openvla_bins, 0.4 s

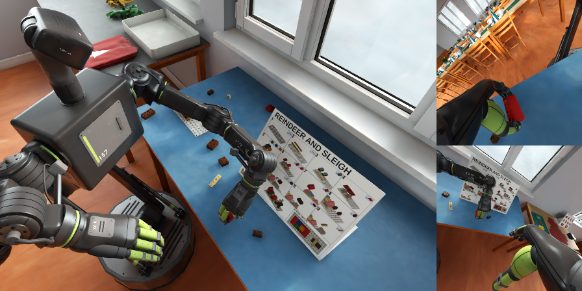R -183 205 543, 2 66 75, 99 -12 8, 96, tips 15 -12 123, 21 106 124, 4 106 125, -13 107 122, -28 104 102. L 51 222 884, 3 66 75, 73 -53 43, 57, tips 15 -12 125, 23 -84 126, 6 -84 125, -10 -41 57, -22 -42 51. Base. Camera 875, -2 -66 -75

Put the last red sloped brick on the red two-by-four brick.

128 128 128 128 128 128 255 128 128 128 128 128 128 128 128 128 128 128 128 128 128 128 111 80 158 127 100 94 113 128 128 128 128 128 128 128 128 128 128 127 127 128 128 128 128 128 128
